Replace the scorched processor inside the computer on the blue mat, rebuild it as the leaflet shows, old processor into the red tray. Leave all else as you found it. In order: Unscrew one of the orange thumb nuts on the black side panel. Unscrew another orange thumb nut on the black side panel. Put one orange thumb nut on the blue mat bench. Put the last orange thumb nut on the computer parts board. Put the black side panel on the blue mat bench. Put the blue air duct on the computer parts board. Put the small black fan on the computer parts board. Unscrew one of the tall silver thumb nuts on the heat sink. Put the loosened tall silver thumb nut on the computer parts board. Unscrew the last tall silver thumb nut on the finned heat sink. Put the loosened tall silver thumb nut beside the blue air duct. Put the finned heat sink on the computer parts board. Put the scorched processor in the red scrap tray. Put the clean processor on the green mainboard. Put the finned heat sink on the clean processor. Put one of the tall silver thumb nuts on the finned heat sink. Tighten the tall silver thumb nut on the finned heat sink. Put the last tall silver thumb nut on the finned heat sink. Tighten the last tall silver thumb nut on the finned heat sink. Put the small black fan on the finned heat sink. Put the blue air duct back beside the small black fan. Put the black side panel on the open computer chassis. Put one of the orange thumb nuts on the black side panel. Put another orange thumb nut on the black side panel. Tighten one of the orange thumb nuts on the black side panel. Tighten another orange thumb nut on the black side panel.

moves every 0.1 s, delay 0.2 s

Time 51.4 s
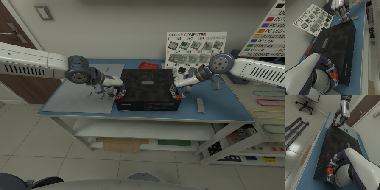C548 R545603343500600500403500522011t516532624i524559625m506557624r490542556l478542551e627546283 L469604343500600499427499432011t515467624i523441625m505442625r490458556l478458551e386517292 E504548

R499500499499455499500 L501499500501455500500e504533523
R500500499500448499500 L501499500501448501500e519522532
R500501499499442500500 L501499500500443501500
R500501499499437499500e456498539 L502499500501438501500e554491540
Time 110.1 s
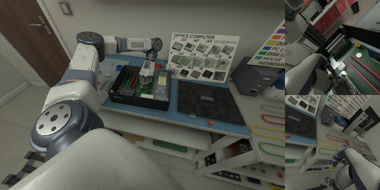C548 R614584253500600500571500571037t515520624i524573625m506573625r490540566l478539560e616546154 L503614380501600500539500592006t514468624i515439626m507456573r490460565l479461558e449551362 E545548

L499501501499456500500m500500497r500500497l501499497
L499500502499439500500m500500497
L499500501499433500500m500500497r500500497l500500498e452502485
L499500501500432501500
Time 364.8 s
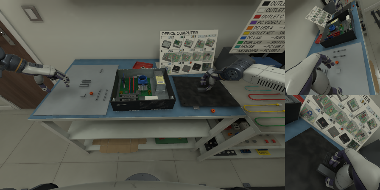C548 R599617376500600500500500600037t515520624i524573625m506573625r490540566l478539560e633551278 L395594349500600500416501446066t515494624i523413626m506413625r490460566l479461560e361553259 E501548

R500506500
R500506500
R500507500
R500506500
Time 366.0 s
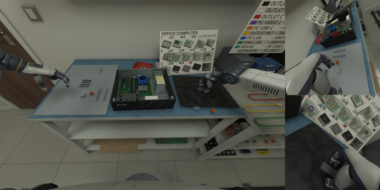C548 R599623377500600500500500600038t514520624i524572625m506573625r490540566l478539560e632553279 L395594349500600500416501446066t515494624i523413626m506413625r490460566l479461560e361553259 E501548

Rt501501501
hold
hold
hold
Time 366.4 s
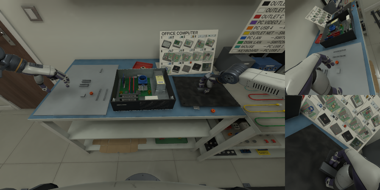C548 R599623377500600500500500600038t515520624i524573625m506573625r490540566l478539560e632553279 L395594349500600500416501446066t515494624i523413626m506413625r490460566l479461560e361553259 E501548

Rt501504500i500498500m500498500
Rt501507500i500496500m500495500
Ri500496500
Rt500506499i500496500m500495500
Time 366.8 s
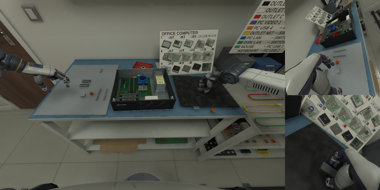C548 R599623377500600500500500600037t515521625i524572625m506573625r490540566l478539560e632553279 L395594349500600500416501446066t515494624i523413626m506413625r490460566l479461560e361553259 E501548

Rt500506499i500496500m500495500
Ri500496500m500495500
Rt500504500i500496500m500495500
Rt500499500i500496500m500501500
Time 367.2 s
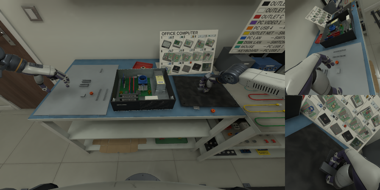C548 R599623377500600500500500600024t515528624i524567625m506566625r490540566l478539560e632553279 L395594349500600500416501446066t515494624i523413626m506413625r490460566l479461560e361553259 E501548

R501502500t500502499i500499500m500498499
Rt501514496i499494498m500493497r500500498l501500498
Rt502526491i498489496m499487495r500500497
Rt503531488i498486495m499485494l501500497
Rt503529488r500500497l501500497
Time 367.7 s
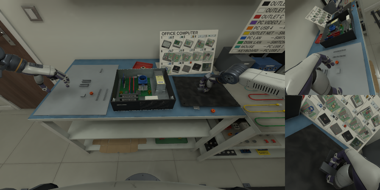C548 R599623377500600500500500600020t515529624i524564625m507564625r490540565l479539559e632553279 L395594349500600500416501446066t515494624i523413626m506413625r490460566l479461560e361553259 E501548

Rt503529488i498486495r500500497
Rl500500498
Rr500500497l500500498
hold
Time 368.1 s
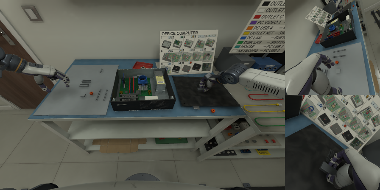C548 R599623376500600500500500600018t515531624i524564625m506564625r490540561l479539555e632553279 L395594349500600500416501446066t515494624i523413626m506413625r490460566l479461560e361553259 E501548

Rm499485493r500501497l500501498
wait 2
R500498500r500501498l500501498
R500493500
R500486501
R500478501r499502499l500501499
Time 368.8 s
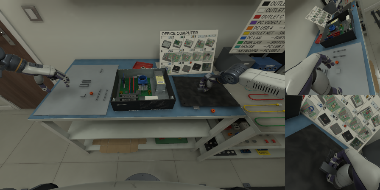C548 R599623376500600500500500600018t515531624i524564625m506564625r490541557l479540552e632553279 L395594349500600500416501446066t515494624i523413626m506413625r490460566l479461560e361553259 E501548

R499469501
R499463500
R499462500
R500463500
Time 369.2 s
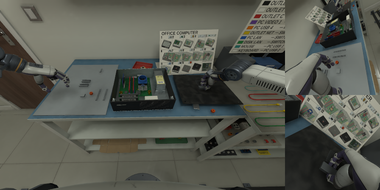C548 R599617376500600499500501600018t515531624i524564625m506564625r490543556l478542551e632551278 L395594349500600500416500446066t515494624i523413626m506413625r490460566l479461560e361553258 E501548

R499465500
R496465500e499488499
R485469499e497487503
R473474498e495488507
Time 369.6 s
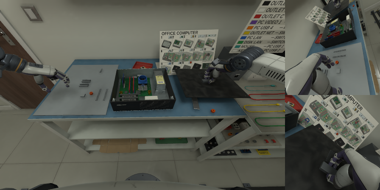C548 R599604376500600500500500600018t515531624i524564625m506564625r490543556l478542550e633548276 L395594349500600500416500446066t515494624i523413626m506413625r490460566l479461560e361553258 E501548

R461483497501499500500e492491513
R454492497e490492516
R450497497e487493520
R449498497500499500500e485492522
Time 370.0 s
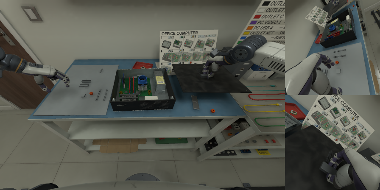C548 R590594376500600500500500600018t515531624i524564625m506564625r490543556l478542550e631544279 L395594349500600500416500446066t515494624i523413626m506413625r490460566l479461560e361553259 E501548

R450498497e483494524
R450497497501499500500e482491523
R450498497501499500500
R449498497
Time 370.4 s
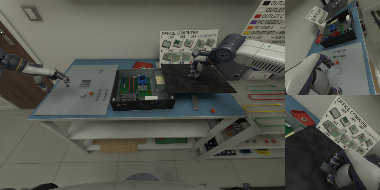C548 R571594375500600500499500600018t515531624i524564625m506564625r490543556l478542550e626541287 L395594349500600500416500446066t515494624i523413626m506413625r490460566l479461560e361553258 E501548

R450498497501499500500
R450498497e474494525
R451498497501499500500e471492525
R450497497e468491525
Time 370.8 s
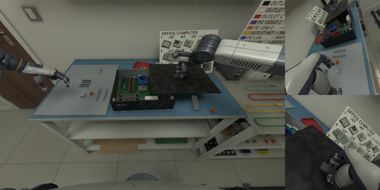C548 R551594374500600501498499600018t515531624i524564625m506564625r490543556l478542550e617539297 L395594349500600500416500446066t515494624i523413626m506413625r490460566l479461560e361553258 E501548

R450497497e466493524
R450498497501499500500e465496523
R450498497e462495522
R451498497e462495520
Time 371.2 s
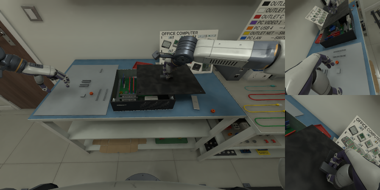C548 R532595373501600502497498600018t515531624i524564625m506564625r490543556l478542550e605536306 L395594349500600500416500446066t515494624i523413626m506413625r490460566l479461560e361553259 E501548

R450498497501499500500e459496519
R452498497e461497516
R462502497
R474505498
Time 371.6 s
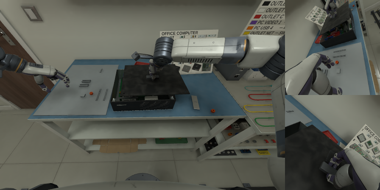C548 R512595372501600502496498600018t515531624i524564625m506564625r490543556l478542550e590535315 L395594349500600500416500446066t515494624i523413626m506413625r490460566l479461560e361553259 E501548

R487508499
R495508499
hold
hold
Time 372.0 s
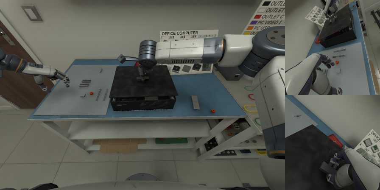C548 R500597371501600502495498600018t515531624i524564625m506564625r490543556l478542550e580536318 L395594349500600500416500446066t515494624i523413626m506413625r490460566l479461560e361553258 E501548

hold
hold
hold
hold
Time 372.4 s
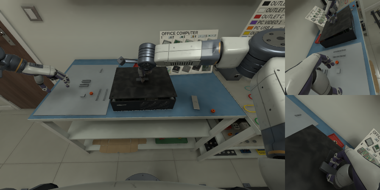C548 R500599371501600503495497600018t515531624i524564625m506564625r490543556l478542550e580537319 L395594349500600500416500446066t515494624i523413626m506413625r490460566l479461560e361553258 E501548

hold
hold
R500501498501500500500
R500504498502500500500
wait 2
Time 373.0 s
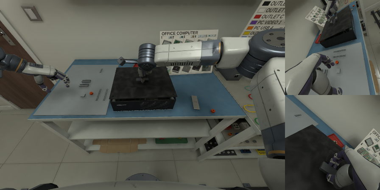C548 R500599371501600503495497600018t515531624i524564625m506564625r490543556l478542550e580537319 L395594349500600500416500446066t515494624i523413626m506413625r490460566l479461560e361553258 E501548

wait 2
R500498500501500500500
hold
R499498500
hold
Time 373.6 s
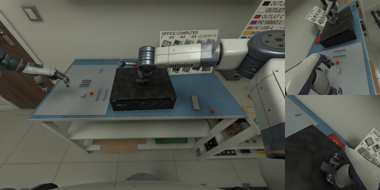C548 R500600371501600504495496600018t515531624i524564625m506564625r490543556l478542550e580538319 L395594349500600500416500446066t515494624i523413626m506413625r490460566l479461560e361553258 E501548

hold
hold
hold
R500499499
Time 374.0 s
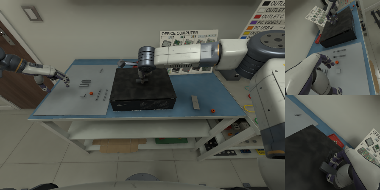C548 R500601371501600505495495600018t515531624i524564625m506564625r490543556l478542550e580538319 L395594349500600500416500446066t515494624i523413626m506413625r490460566l479461560e361553258 E501548

R500501499
R500502499501500500500
R500502499
R500502499
R500502499
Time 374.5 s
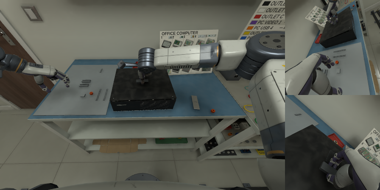C548 R500602371501600505495495600018t515531624i524564625m506564625r490543556l478542550e580538319 L395594349500600500416500446066t515494624i523413626m506413625r490460566l479461560e361553258 E501548

R500502500
R500502500
hold
hold
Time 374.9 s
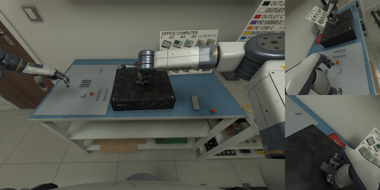C548 R500603371501600505495495600018t515531624i524564625m506564625r490543556l478542550e580539319 L395594349500600500416500446066t515494624i523413626m506413625r490460566l479461560e361553259 E501548

Rt503528489i498485494
hold
hold
R500498500
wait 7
R500500500t502520493i498489497m500489496
Rt500506498i499497499m500497499
Rt500499500i500501500m500501500
Rt500497500i500503500m499503500
Rt500494500i500505500m500505500
